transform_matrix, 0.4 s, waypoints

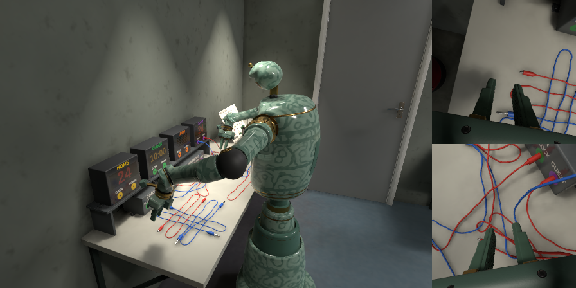R 446 -313 133, 11 40 -91, 96 -28 -1, 26. L 412 509 137, 38 -1 -92, 0 -100 1, 25. Base. Camera -158 1192 753, 38 -86 -34, -92 -39 -2
right matrix: 0.254 0.961 0.110 0.446 0.875 -0.277 0.398 -0.313 0.413 -0.005 -0.911 0.133; gripper: 0.026
left matrix: 0.923 0.002 0.384 0.412 0.005 -1.000 -0.008 0.509 0.384 0.009 -0.923 0.137; gripper: 0.025
base: 0.000 0.000 0.000

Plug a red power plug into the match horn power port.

right matrix: -0.159 0.983 -0.088 0.436 0.892 0.182 0.414 -0.353 0.423 -0.012 -0.906 0.124
